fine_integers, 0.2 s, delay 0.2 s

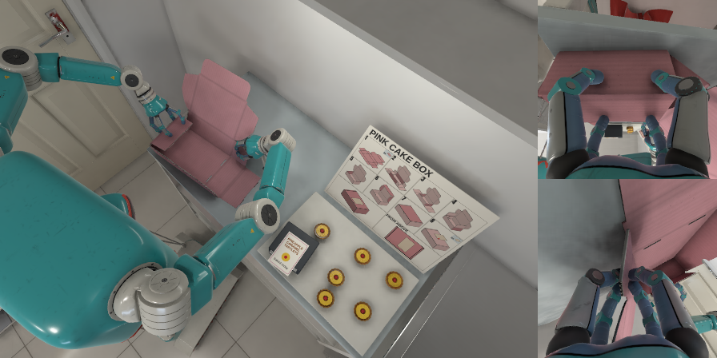R 547 -74 895, -17 73 -67, -27 62 74, 8, tips 0 -12 123, 10 0 123, 0 10 123, -11 0 124. L 482 186 928, -4 -51 -86, 76 54 -36, 80, tips 0 47 123, 46 0 123, 0 -47 123, -47 0 123. Base. Camera 115 -464 1886, 36 22 -91, 53 -85 0
54687,-7357,89453,4950,-27874,-12678,836,0,-1166,12296,1042,0,12332,0,1010,12307,-1062,0,12380,48223,18556,92834,12198,25916,-7381,8011,0,4665,12334,4627,0,12306,0,-4687,12303,-4685,0,12324,0,0,0

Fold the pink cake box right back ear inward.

54627,-7221,89297,5076,-27917,-12695,0,0,297,11383,-1194,0,10778,0,-1165,10796,1293,0,10754,48238,18659,92580,12214,25968,-7301,7988,0,4682,12333,4662,0,12307,0,-4645,12371,-4667,0,12357,-7,0,-1
